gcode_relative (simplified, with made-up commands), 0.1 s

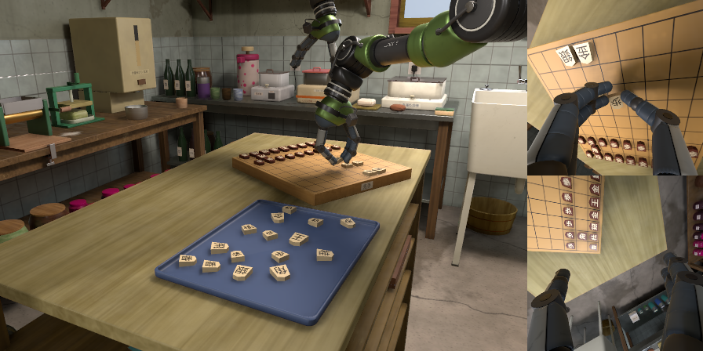R 745 -200 250, 26 0 -96, 96 -11 26, 126, tips 0 -75 146, 12 74 147, -12 74 147. L 546 6 64, -6 -21 -98, 57 80 -21, 13, tips 0 16 145, 12 -12 146, -12 -16 146. Base. Camera 81 911 349, 58 -75 -31, -79 -61 -1

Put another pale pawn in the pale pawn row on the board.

T2 G91 G1 X0.5 Y-0.6 Z-2.8 A0.0 B0.0 C0.0 S0.0
